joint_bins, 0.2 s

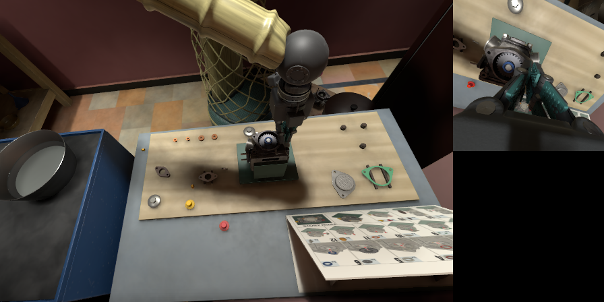R joints 138 67 22 105 102 65 -113, 649 -541 180, 0 0 -100, 66 75 0, 4. Torso joints 743. Camera 785 -843 670, -39 29 -87, 74 67 -10

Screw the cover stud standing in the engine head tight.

133 128 122 129 130 126 204 0 128
